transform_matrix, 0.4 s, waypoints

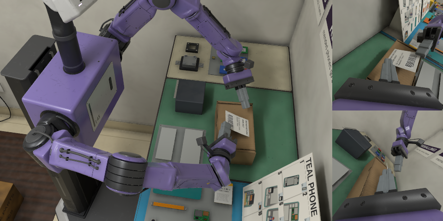R 539 80 133, -6 99 -9, 49 10 87, 0. L 588 194 137, 49 -65 -58, -80 -60 0, 0. Base. Camera 567 -673 1107, -20 60 -77, 95 30 0
right matrix: -0.872 0.486 -0.059 0.539 -0.009 0.105 0.994 0.080 0.489 0.868 -0.087 0.133; gripper: 0.000
left matrix: 0.346 -0.800 0.491 0.588 -0.464 -0.601 -0.651 0.194 0.816 -0.003 -0.579 0.137; gripper: 0.000
base: 0.000 0.000 0.000

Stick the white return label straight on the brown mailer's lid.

right matrix: -0.872 0.486 -0.058 0.538 -0.008 0.105 0.994 0.081 0.489 0.868 -0.087 0.116
left matrix: 0.346 -0.799 0.492 0.600 -0.464 -0.601 -0.650 0.134 0.815 -0.003 -0.579 0.127
